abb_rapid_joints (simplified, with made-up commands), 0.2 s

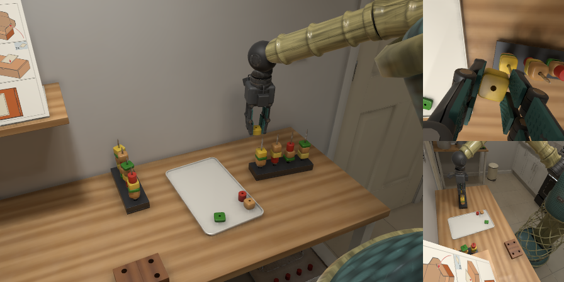R joints 131 36 27 87 -51 -62 43, 831 -377 201, 1 0 -100, -37 -93 -1, 30. Torso joints 680. Base. Camera 30 260 814, 72 -42 -55, -50 -86 1
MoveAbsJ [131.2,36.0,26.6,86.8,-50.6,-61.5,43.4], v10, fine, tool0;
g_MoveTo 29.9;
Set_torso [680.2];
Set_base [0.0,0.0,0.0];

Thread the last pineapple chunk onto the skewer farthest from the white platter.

MoveAbsJ [132.3,39.5,25.3,85.9,-52.1,-63.3,38.1], v300, fine, tool0;
g_MoveTo 28.2;
